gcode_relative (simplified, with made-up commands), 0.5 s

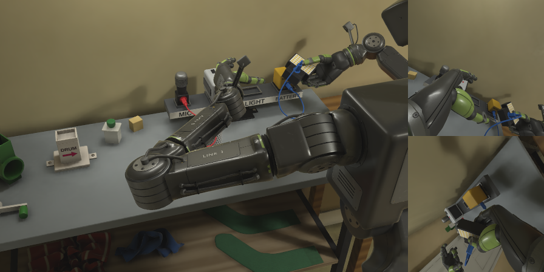R 563 -24 189, -10 98 17, 35 19 -91, 23, tips 15 27 124, 21 64 125, 4 64 125, -12 64 122, -28 61 109. L 483 190 255, 50 -81 -31, -86 -49 -11, 92, tips 15 7 124, 24 -101 126, 6 -100 125, -10 -40 66, -21 -39 60. Base. Camera -594 619 926, 76 -22 -61, -28 -96 0

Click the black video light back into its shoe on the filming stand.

T1 G91 G1 X13.5 Y29.8 Z18.1 A-13.1 B-15.1 C7.4 S7.8
T2 G91 G1 X7.5 Y44.9 Z22.9 A2.3 B7.6 C0.4 S92.8
